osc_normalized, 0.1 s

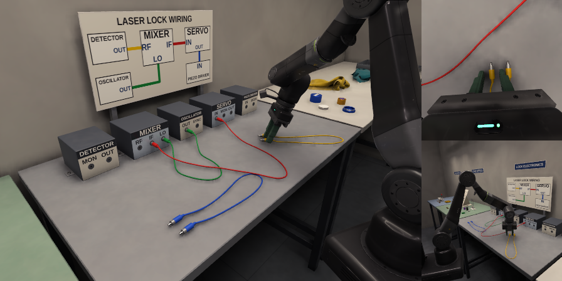R 568 54 19, 11 32 -94, 94 -34 0, 34. Base. Camera -213 598 462, 83 -33 -44, -37 -93 0

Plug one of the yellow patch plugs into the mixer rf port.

[0.000, 0.000, 0.000, 0.000, 0.000, 0.000, 1.00, 0.000, 0.000, 0.000]
